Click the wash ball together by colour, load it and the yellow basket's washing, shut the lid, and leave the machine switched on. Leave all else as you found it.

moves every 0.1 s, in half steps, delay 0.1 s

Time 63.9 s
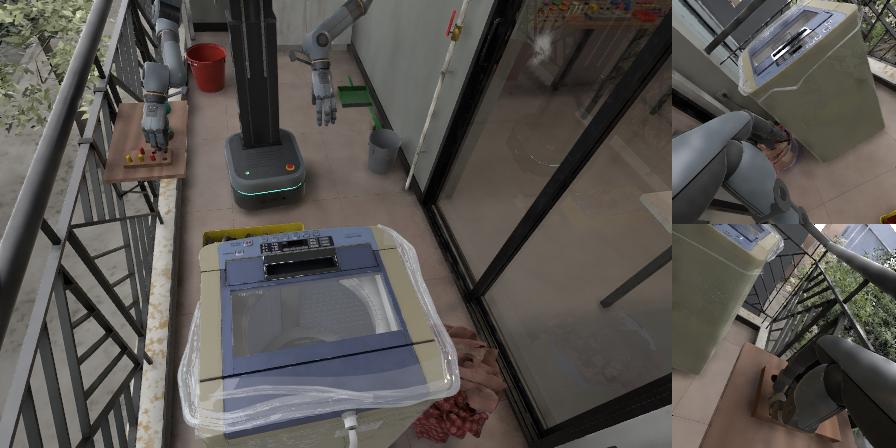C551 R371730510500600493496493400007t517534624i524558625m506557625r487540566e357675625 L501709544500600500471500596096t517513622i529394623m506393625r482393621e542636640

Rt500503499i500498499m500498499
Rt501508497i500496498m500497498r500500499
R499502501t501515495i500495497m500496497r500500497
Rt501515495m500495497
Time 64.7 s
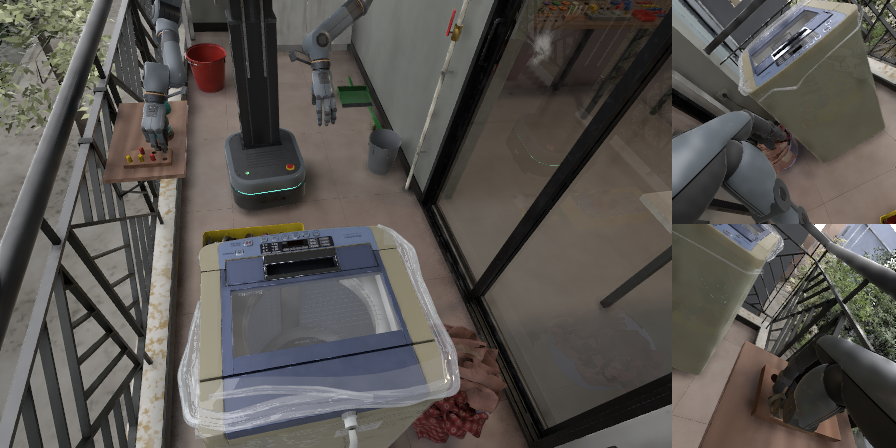C551 R371730510500600493496493400004t517536623i524557624m506556624r487540562e357675626 L501709544500600500471500596096t517513622i529394623m506393625r482393621e542636640

R500464500e486496500
R500446503r500501497e482494501
R494438511e480494508
R475450538500502500500e471498533
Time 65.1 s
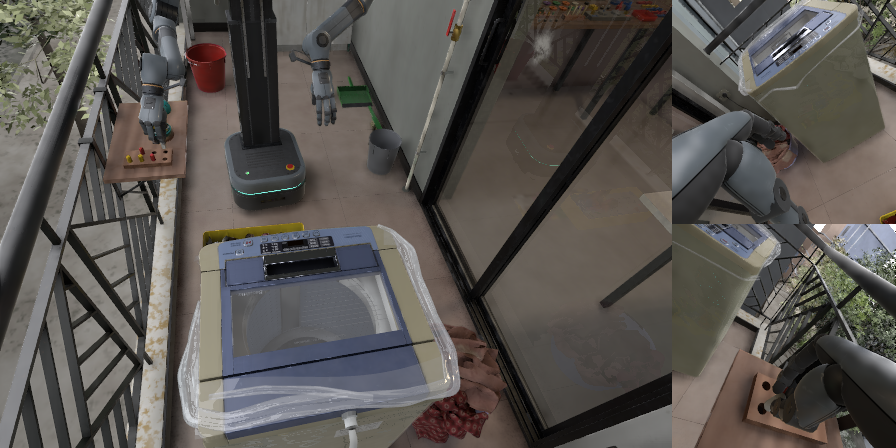C551 R371721511500600493496493400004t517536623i524557624m506556624r487541559e354675626 L501709544500600500471500596096t517513622i529394623m506393625r482393621e542636640

R458472566r500501498
R449488580
R448494578500502500500
R458504566
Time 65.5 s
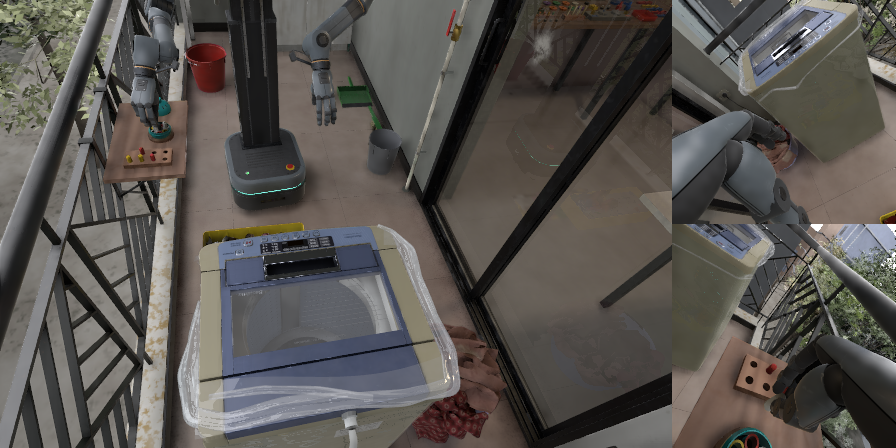C551 R360715527499600492494492400004t517536623i524557624m506556624r487542557e345675642 L500709544500600500471500596096t517513622i529394623m506393625r482393621e542636640

R471514548
R485528525
R496536507
R500526500
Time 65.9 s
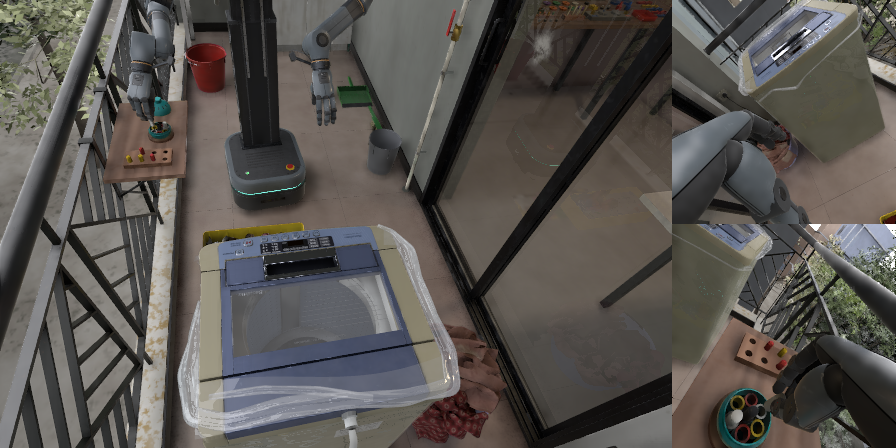C551 R356720533500600493494493400004t517536623i524557624m506556624r487542556e344674650 L501709544500600500471500596096t517513622i529394623m506393625r482393621e542636640

hold
hold
hold
R497504500
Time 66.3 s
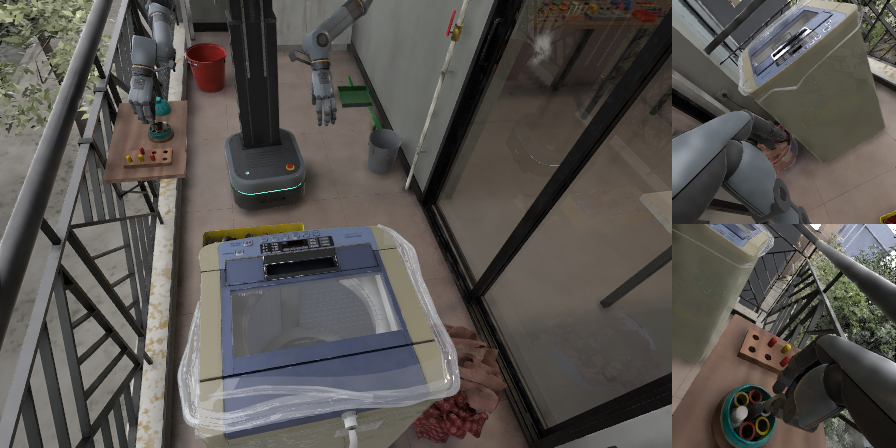C551 R356721533499600493494493400004t517536623i524557624m506556624r487542556e344675649 L501709544500600500471500596096t517513622i529394623m506393625r482393621e542636640

R496510499
R499512499
R501512499
R500510500
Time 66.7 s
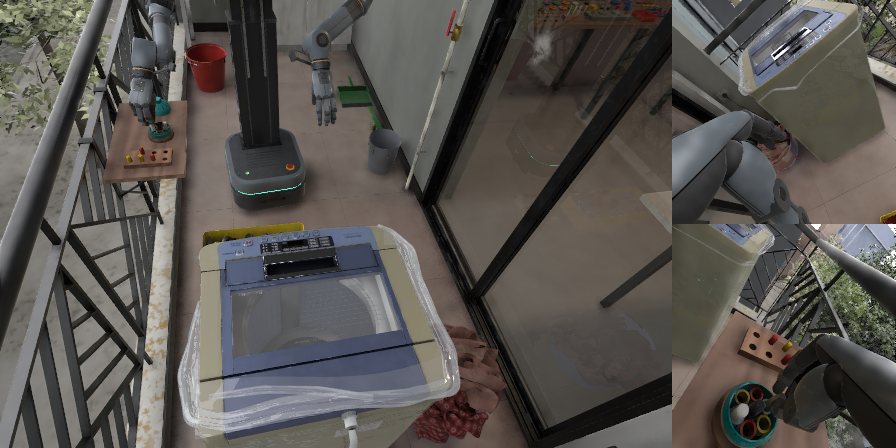C551 R356723533499600493494493400004t517536623i524557624m506556624r487542556e345675649 L501709544500600500471500596096t517513622i529394623m506393625r482393621e542636640

R500510500
hold
R500502500
hold
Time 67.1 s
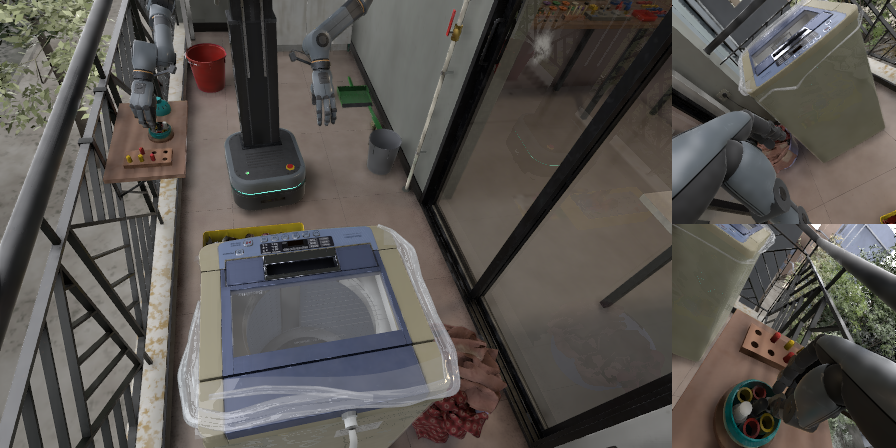C551 R356725533499600493494493400004t517536623i524557624m506556624r487542556e345675649 L501709544500600500471500596096t517513622i529394623m506393625r482393621e542636640

hold
Rt501507498i500497499m500497499
Rt500501500i500499500m500499500
Rt500499500i500501500m500501500
Rt500498500i500501500m500502500
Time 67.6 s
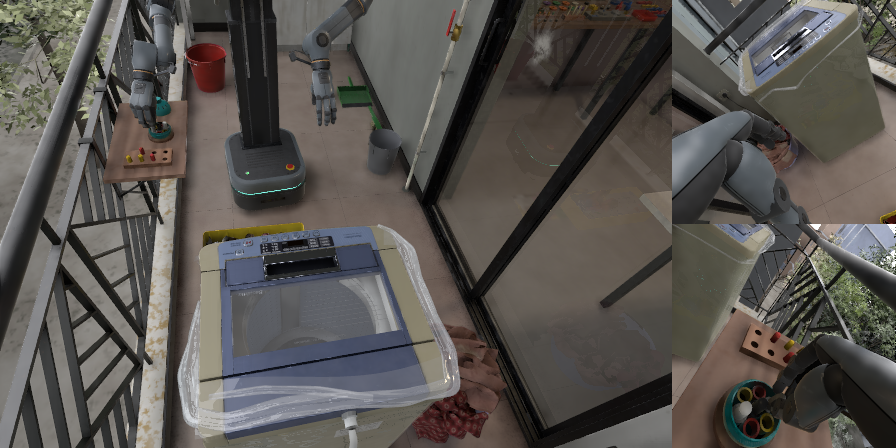C551 R356725533499600493494493400006t517534624i524558625m506557625r487542556e345675649 L501709544500600500471500596096t517513622i529394623m506393625r482393621e542636640

Rt500498500i500502500m500503500
Rt500497500i500503500m500503500
Rt500497500i500504500m500504500
Rt500498500m500504500r500499504
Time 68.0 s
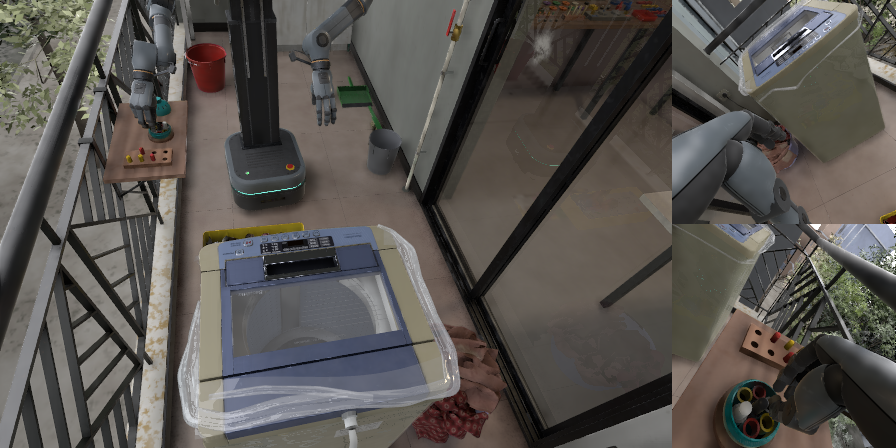C551 R356725533499600493494493400012t517531624i525561625m506560625r487542556e345675649 L501709544500600500471500596096t517513622i529394623m506393625r482393621e542636640

Rr500498506
Ri500501500r500498507
Ri500501500r500499506
R500498500r500500504
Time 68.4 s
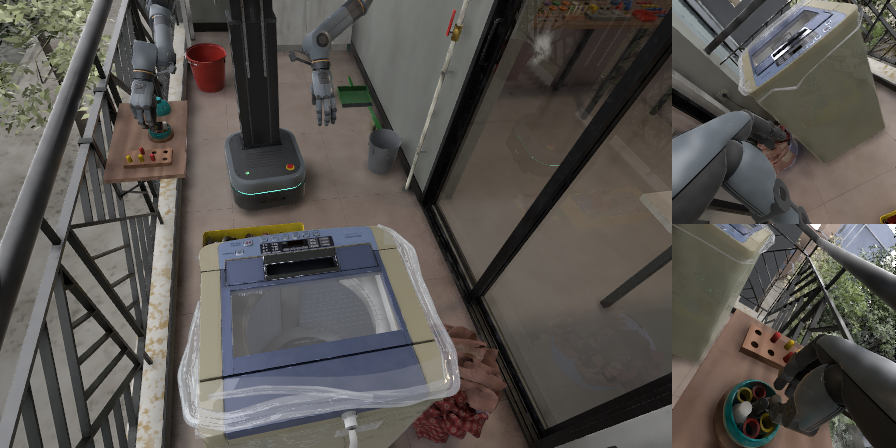C551 R356725533499600493494493400016t517531624i525563625m506563625r487540564e345675649 L501709544500600500471500596096t517513622i529394623m506393625r482393621e542636640

R501486499r500501503
R501468496
R505468479r500500501
R514482448
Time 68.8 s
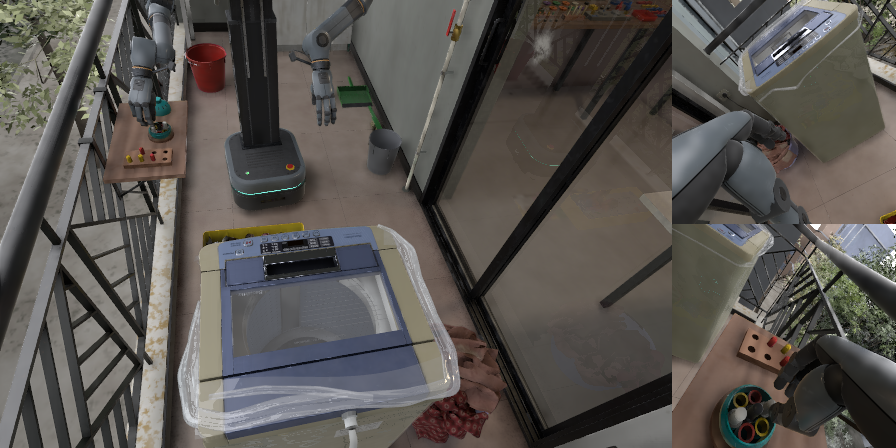C551 R356720531499600493494493400016t517530624i525563625m506563625r487541566e344675647 L500709544500600500471500596096t517513622i529394623m506393625r482393621e542636640

R521498424
R524504410500498500500
R525504406
R527502404
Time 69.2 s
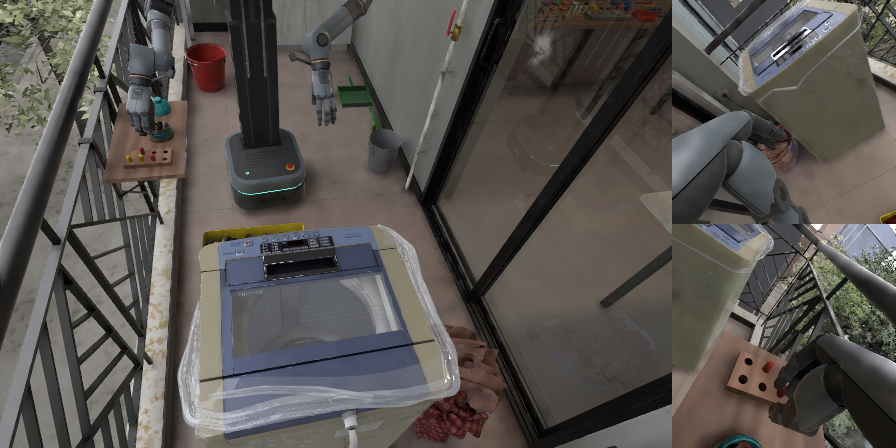C551 R360721515500600493495493400016t517530624i525563625m506563625r487540567e348674634 L501709544500600500471500596096t517513622i529394623m506393625r482393621e542636640

R521510424
R513522454
R507524479
R503512494
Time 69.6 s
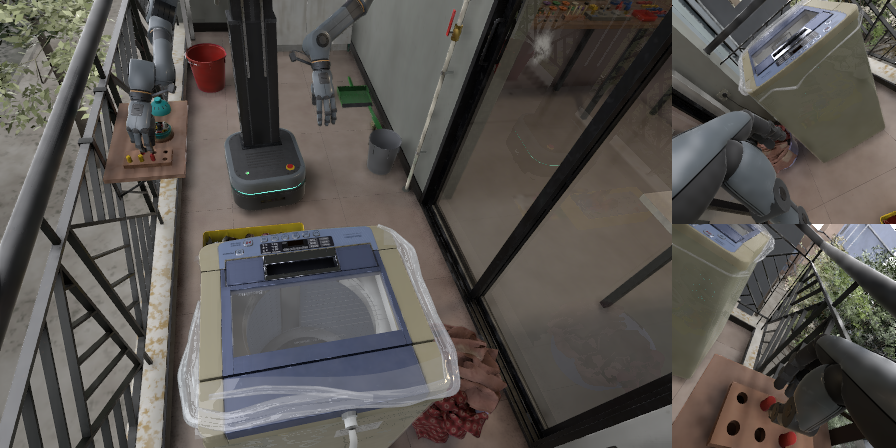C551 R364724501500600493495493400016t517530624i525563625m506563625r487540567e355671617 L501709544500600500471500596096t517513622i529394623m506393625r482393621e542636640

hold
hold
hold
R496512499
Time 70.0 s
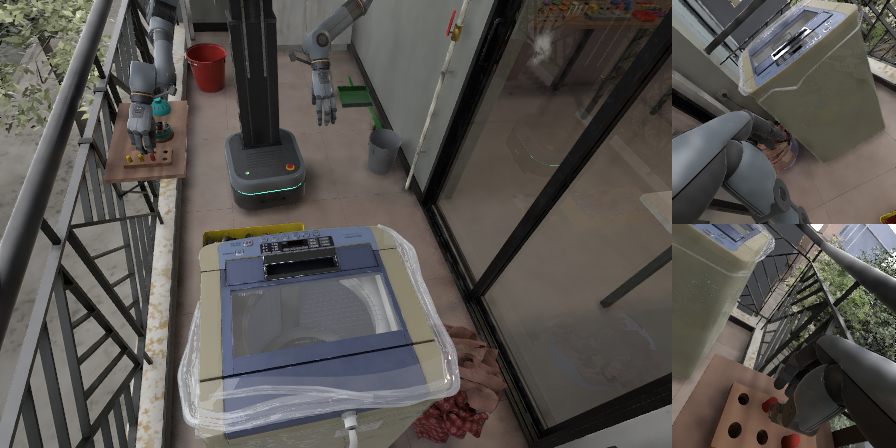C551 R365724500500600493495493400016t517530624i525563625m506563625r487540567e356671617 L501709544500600500471500596096t517513622i529394623m506393625r482393621e542636640

R493522498
R496524499
R499522499
R501512499
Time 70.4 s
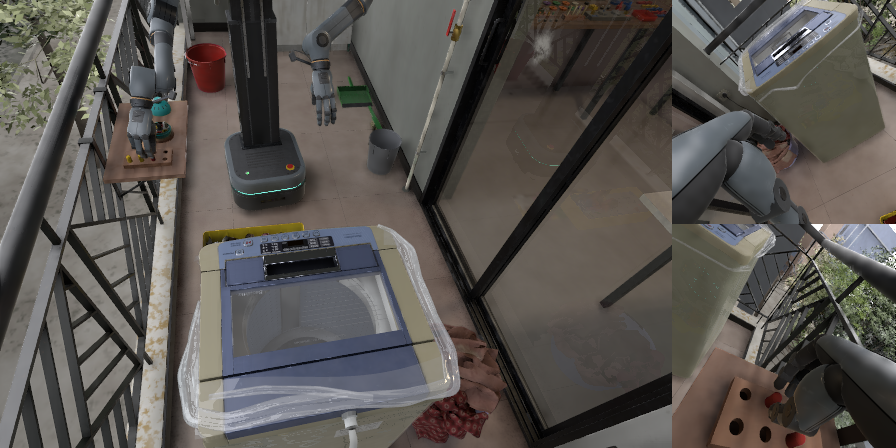C551 R364729500500600493495493400016t517530624i525563625m506563625r487540567e357671616 L500709544500600500471500596096t517513622i529394623m506393625r482393621e542636640

hold
R500500500
hold
Rt500503500i500497500m500497500
Rt500505500i500495500m500494500
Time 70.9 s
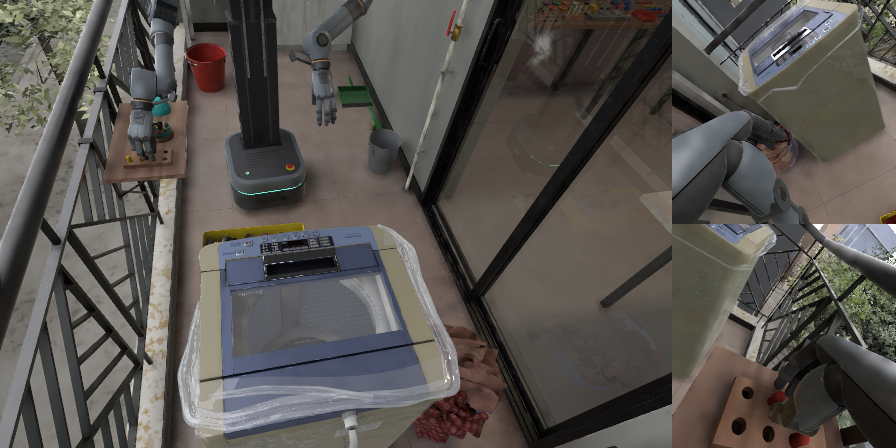C551 R364730500500600493495493400016t517530624i525563625m506563625r487540567e357671616 L501709544500600500471500596096t517513622i529394623m506393625r482393621e542636640

Rt500505500
Rt500505500i499495500m500494500
Rt501500500i500499500m500494500
Rt500499500m500494500
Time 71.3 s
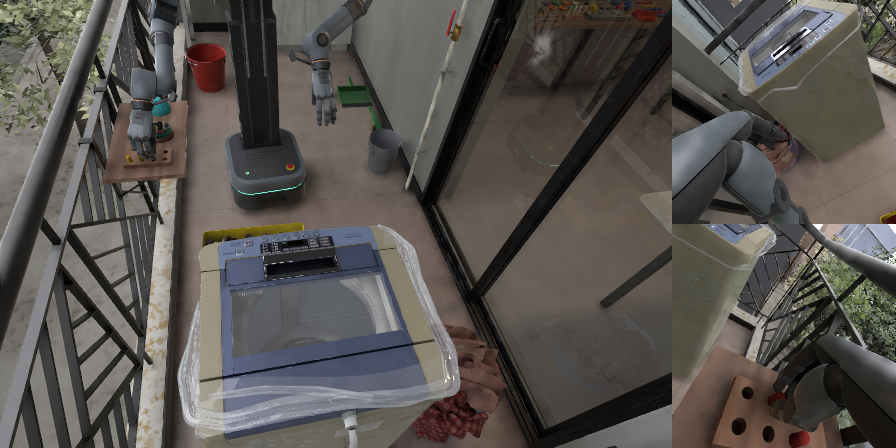C551 R364730500500600493495493400008t516534624i525560625m506558625r487540567e357671616 L501709544500600500471500596096t517513622i529394623m506393625r482393621e542636640

Rt501505499i500497499m500498499
Rt501511497i500494498m500499498r500500498
Rt501512496i499493498m500497497r500500497
Rt501510497
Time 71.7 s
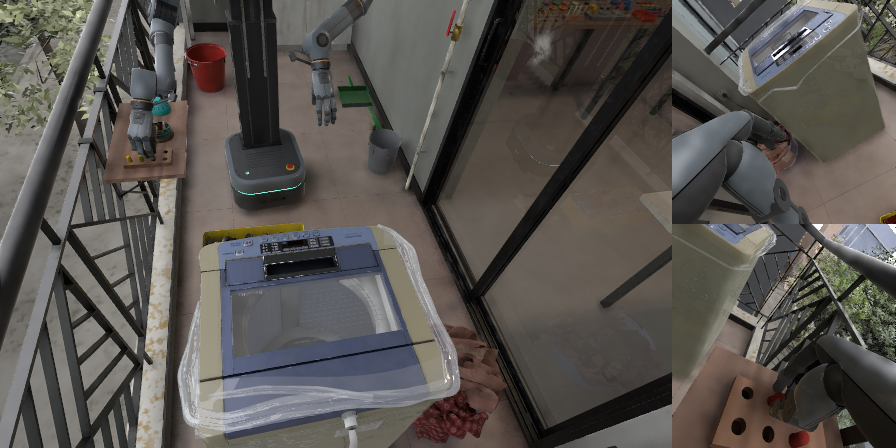C551 R364730500500600493495493400006t517534624i525559625m506555625r487540566e357671616 L501709544500600500471500596096t517513622i529394623m506393625r482393621e542636640

R500496500m500495498r500500497
R500480500r500500497
R499460501t501510497i499493498
R498442507500498500500r500500497
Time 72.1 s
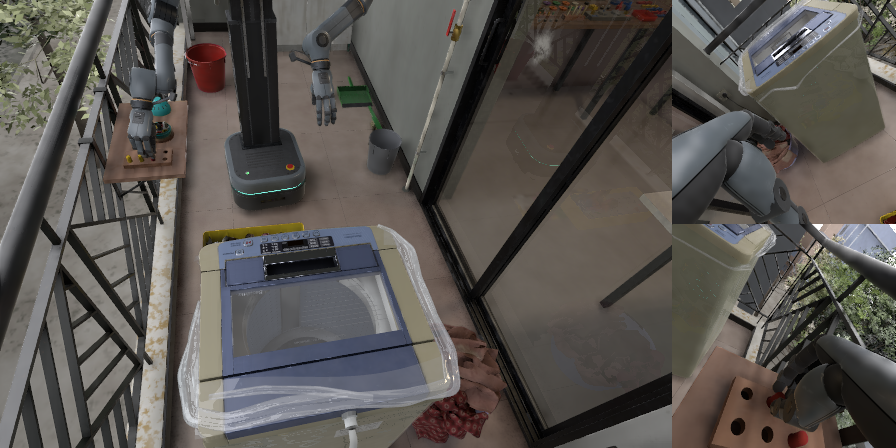C551 R364727500500600493495493400004t516535624i525558625m506554624r487540562e356671616 L501709544500600500471500596096t517513622i529394623m506393625r482393621e542636640

R498434521t502511497
R495454552500496500500t502512497i499492498r500500497
R490480585t502513496i499492497e456514579
R487492602501494499500t502514496i499491497m500495498r500501498e455512594
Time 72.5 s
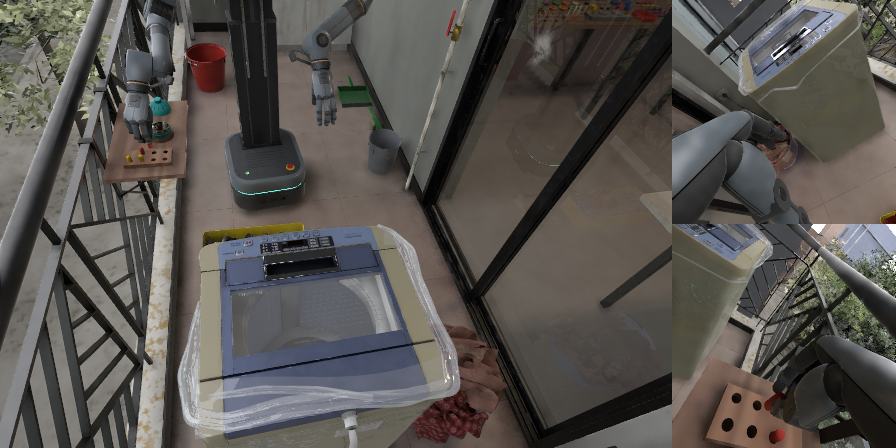C551 R363717505500600492496492400004t517535624i524558625m506554624r487540559e351672622 L501709544500600500471500596096t517513622i529394623m506393625r482393621e542636640

R487496607501492499500m500495497
R487498604500494500500
R490500602501494501500r500501499
R492506583
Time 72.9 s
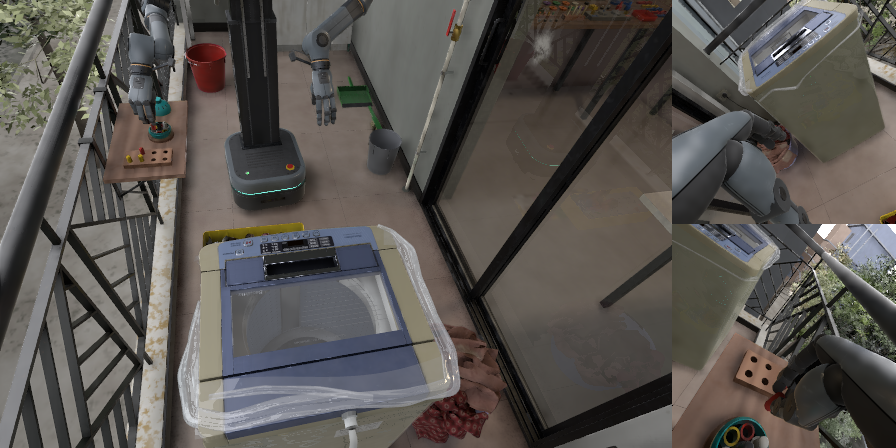C551 R360715530500600492501492400003t517536624i524558625m506554624r487541557e342673649 L500709544500600500471500596096t517513622i529394623m506393625r482393621e542636640

R493514562501496499500
R495528535
R498536513
R501528501i499490496m500497498r500501500
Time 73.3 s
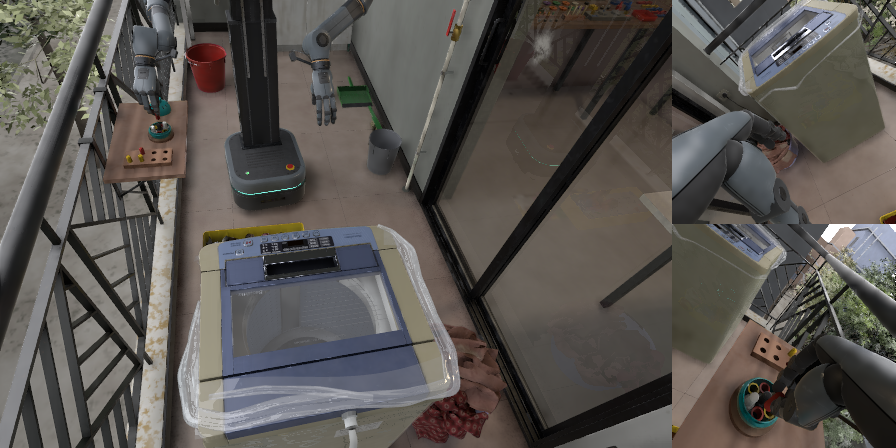C551 R359719542500600493503493400003t517536624i524558625m506554624r487542557e341673657 L501709544500600500471500596096t517513622i529394623m506393625r482393621e542636640

R501510499
hold
hold
hold
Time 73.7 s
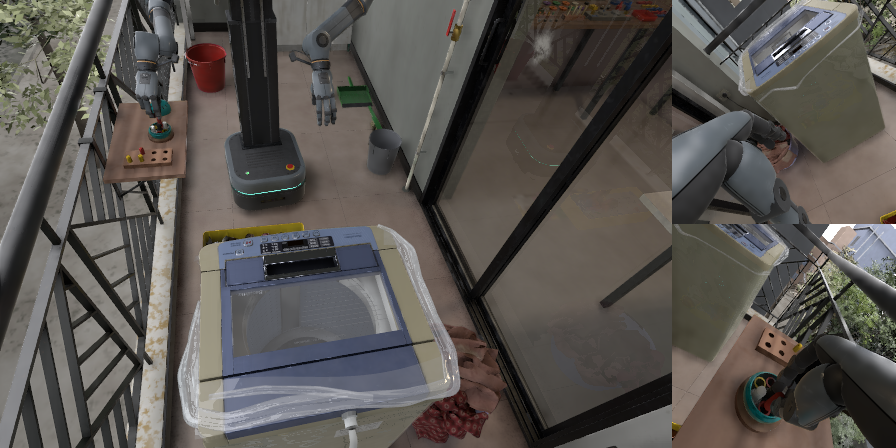C551 R359721542500600493503493400003t516536624i524558625m506554624r486543557e342673657 L501709544500600500471500596096t517513622i529394623m506393625r482393621e542636640

hold
R500504500
R500508500
R500512500
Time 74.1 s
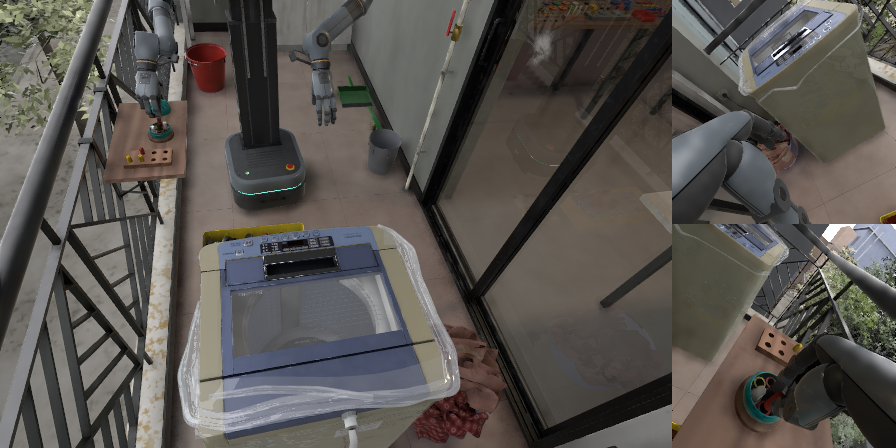C551 R359722542500600493503493400003t516536624i525558625m506554624r486543557e342673657 L501709544500600500471500596096t517513622i529394623m506393625r482393621e542636640

R500510500m500497499
R500510500
R500510500
hold
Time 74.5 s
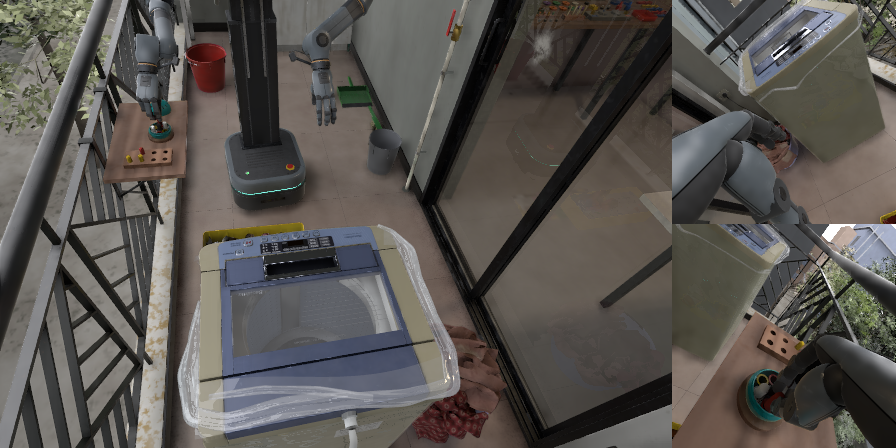C551 R359724542500600493503493400003t516536624i525558625m506554624r486543557e342674657 L501709544500600500471500596096t517513622i529394623m506393625r482393621e542636640

R501502501
hold
hold
Rt502510497i499492498m500498500
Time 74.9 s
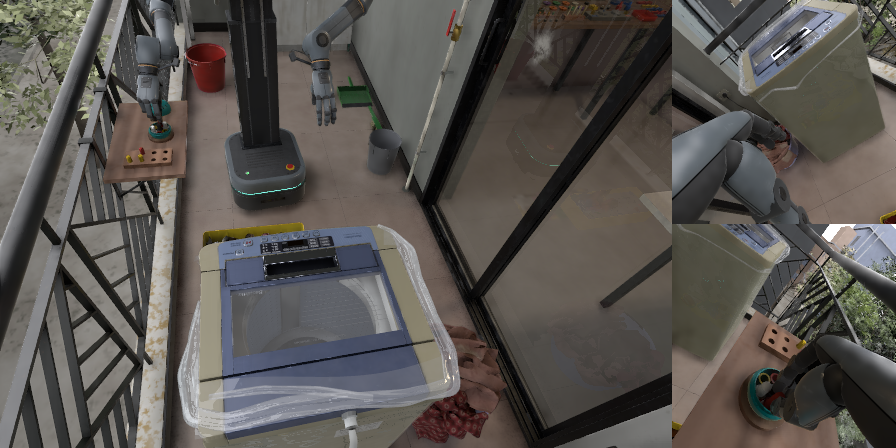C551 R359725542500600493503493400003t516536624i525558625m506554624r486543557e343674657 L501709544500600500471500596096t517513622i529394623m506393625r482393621e542636640

Rt501503499i500497499m500499500
Rt500499500i500501500m500501500
Rt500499500
Rt500498500i500502500m500502500
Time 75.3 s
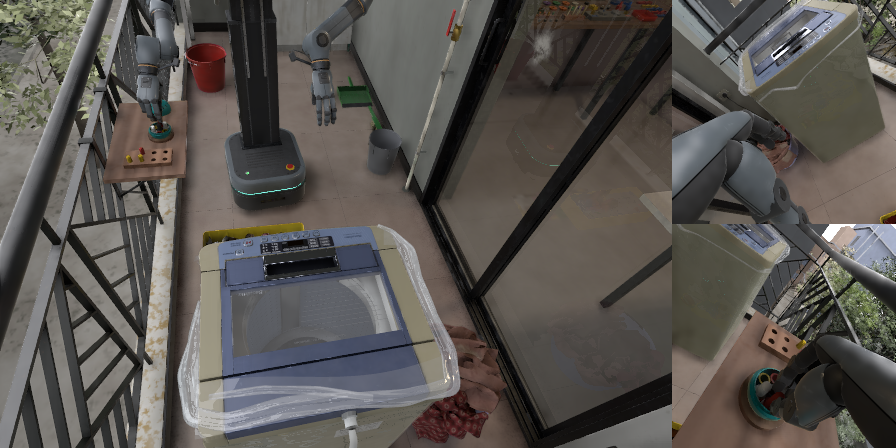C551 R359725542500600493503493400006t516535624i525560625m506555624r486543557e343674657 L501709544500600500471500596096t517513622i529394623m506393625r482393621e542636640

Rt500498500i500502500m500503500
Rt500495500i501505500m500508500r500499501
Rt500496500i500503500r500499505
Ri500502499r500497507
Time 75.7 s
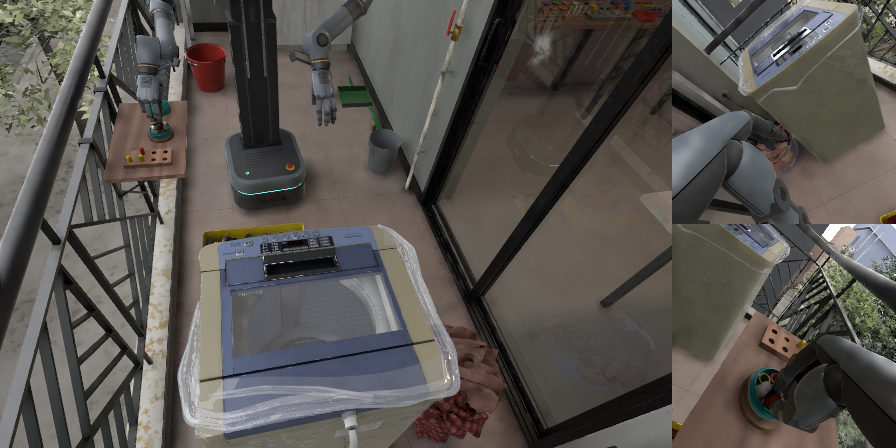C551 R359725542500600493503493400011t516532624i525562625m506558624r486543557e343674657 L501709544500600500471500596096t517513622i529394623m506393625r482393621e542636640

Ri500500499r500498507
Rr500499505
R500498500t500501500r500500503
R499494499
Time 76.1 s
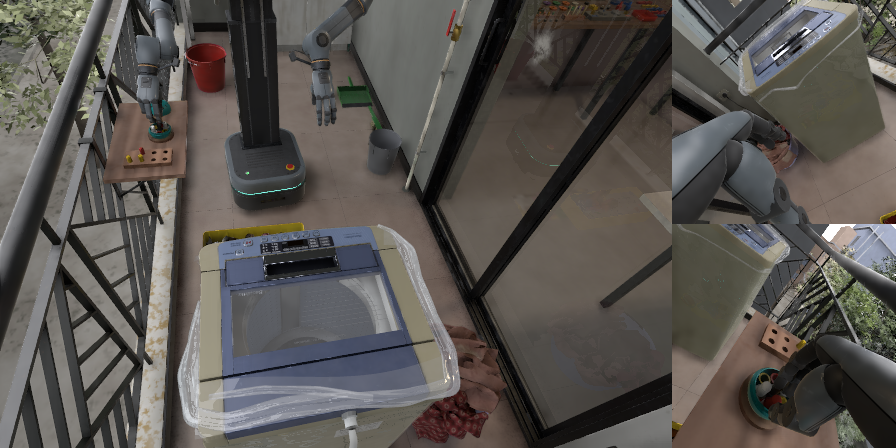C551 R359725542500600493503493400017t516530624i525564624m506563624r487540565e343674657 L501709544500600500471500596096t517513622i529394623m506393625r482393621e542636640

R497478497r500500501
R497464489
R489474460
R481490432
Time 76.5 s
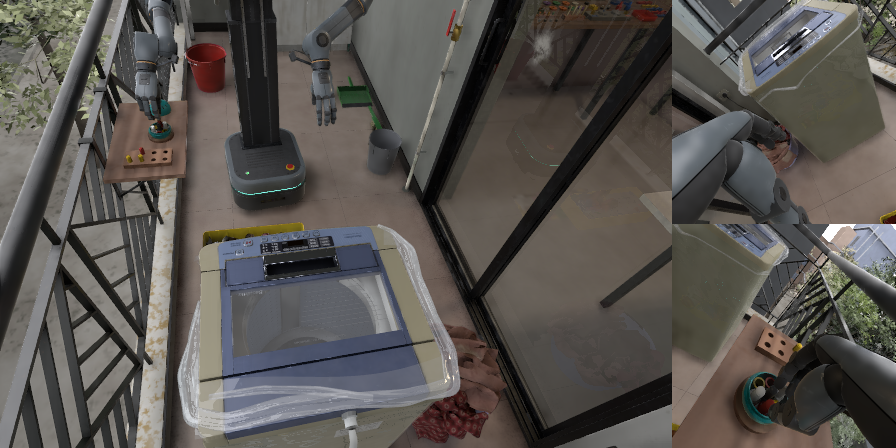C551 R358720540500600493503493400016t516531624i525564624m506563624r487540566e341673653 L501709544500600500471500596096t517513622i529394623m506393625r482393621e542636640

R476502412500498500500
R475506402
R475504399
R473502403
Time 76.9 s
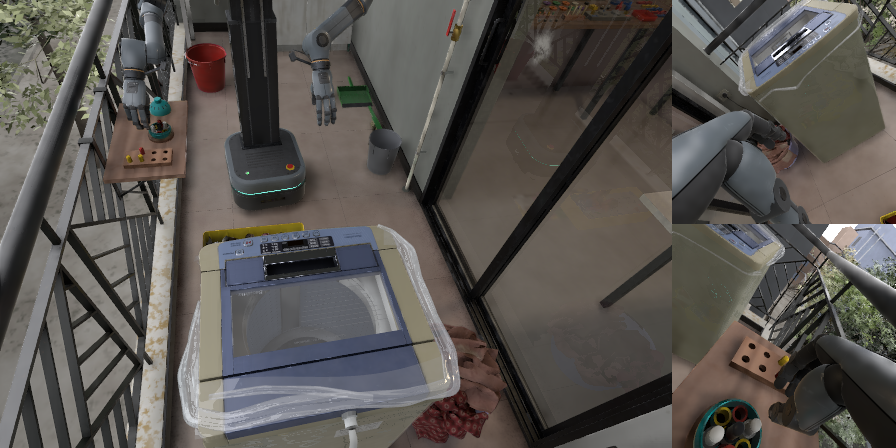C551 R354720523501600493504493400016t516531624i525564624m506563624r487540566e341672639 L500709544500600500471500596096t517513622i529394623m506393625r482393621e542636640

R472502402499498501500
R473506406
R483516430
R491524462
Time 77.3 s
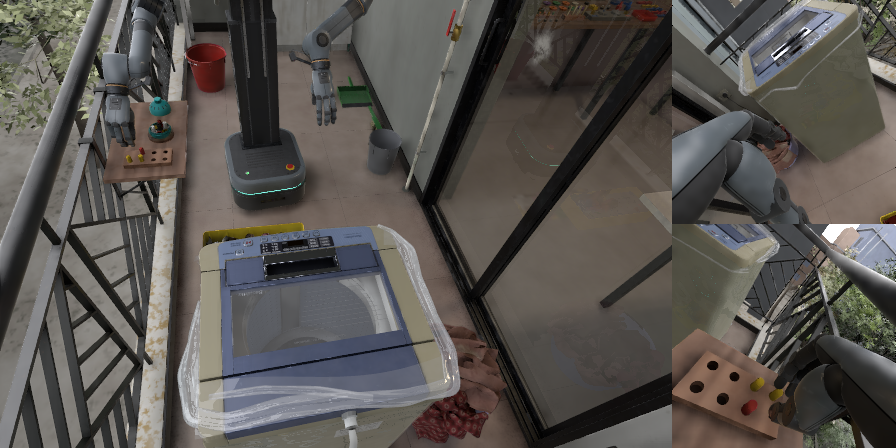C551 R348721502500600494505493400016t516531624i525564624m506563624r487540566e345666618 L501709544500600500471500596096t517513622i529394623m506393625r482393621e542636640

R496518487
R499506499
hold
hold
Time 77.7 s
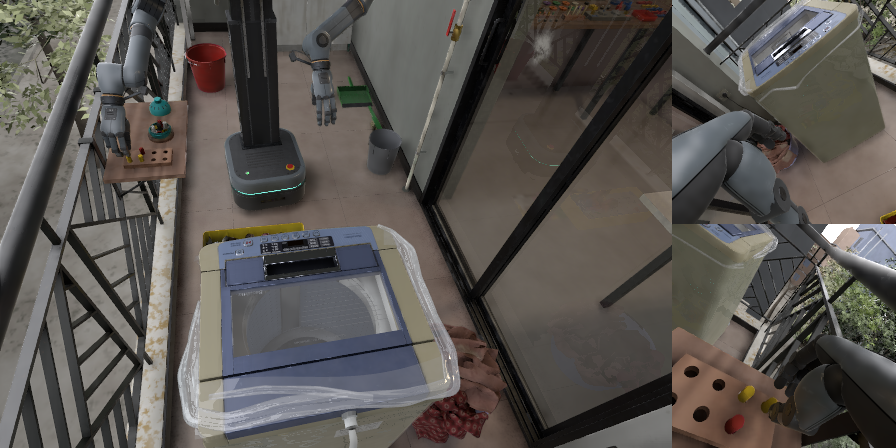C551 R347724496500600493505493400016t516531624i525564624m506563624r487540566e348664612 L501709544500600500471500596096t517513622i529394623m506393625r482393621e542636640

R499512499
R499522499
R500526497
R500520497
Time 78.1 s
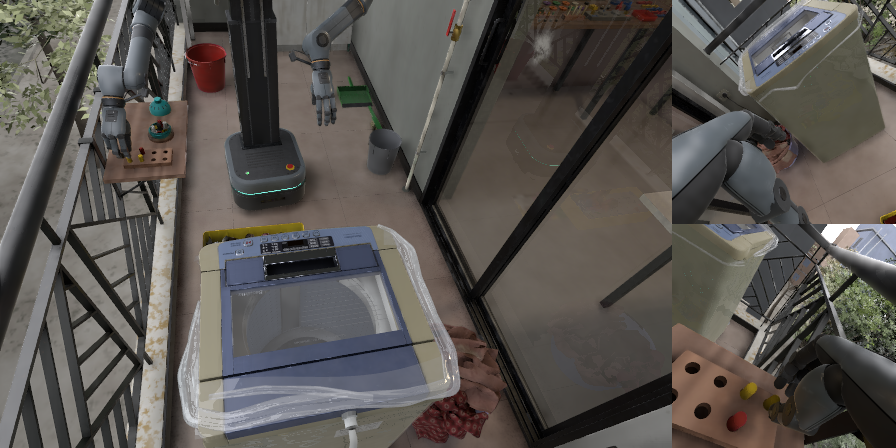C551 R346728496500600493505493400016t516531624i525564624m506563624r487540566e349664611 L501709544500600500471500596096t517513622i529394623m506393625r482393621e542636640

R500512500
hold
hold
hold
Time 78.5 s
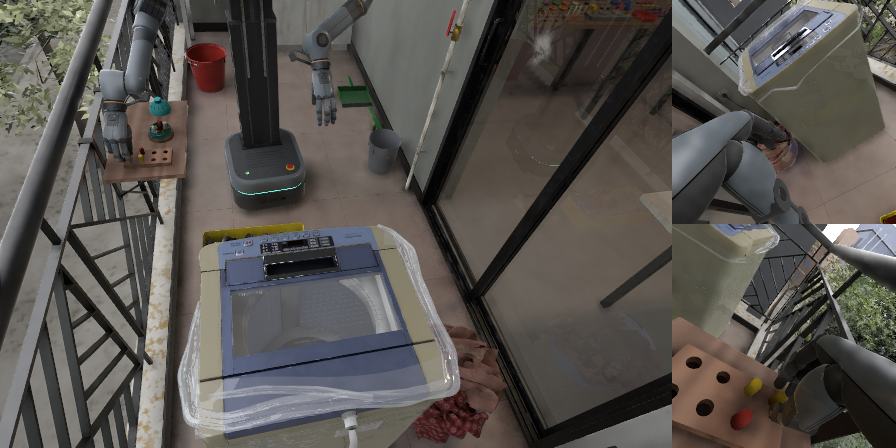C551 R346730496500600493505493400016t516531624i525564624m506563624r487540566e350664610 L501709544500600500471500596096t517513622i529394623m506393625r482393621e542636640

Rt500506499i500496500m500495500
hold
Rt500506500i500496500
Rt500504500i500496500m500495500
Rt500498500i500495500m500495500
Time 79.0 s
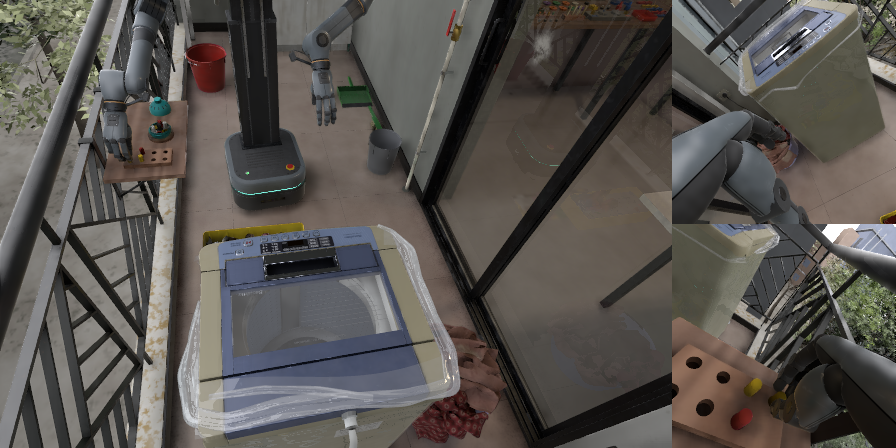C551 R346730496500600493505493400007t516536624i525560625m506559625r487540566e350664610 L501709544500600500471500596096t517513622i529394623m506393625r482393621e542636640

Rt501502499i500499499m500499499
Rt501508497i500498499m500498498r500500499
Rt502515495i500498498m500498497r500500497
Ri500495499m500496498
